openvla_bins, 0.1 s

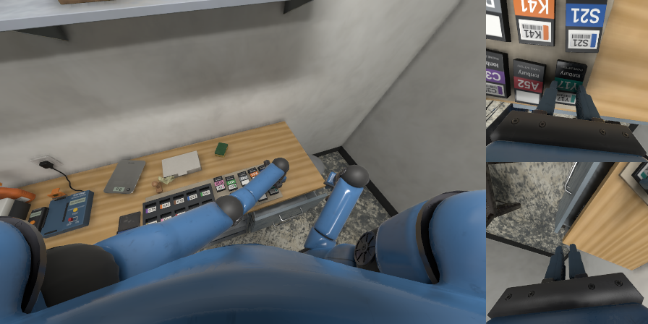R 400 114 742, 15 30 94, -86 -43 27, 13. L 164 138 899, 0 54 84, 95 -27 17, 37. Base. Camera 869, 0 -54 -84

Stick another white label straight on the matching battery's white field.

128 128 128 128 128 128 36 128 128 128 128 128 128 142 128 128 128
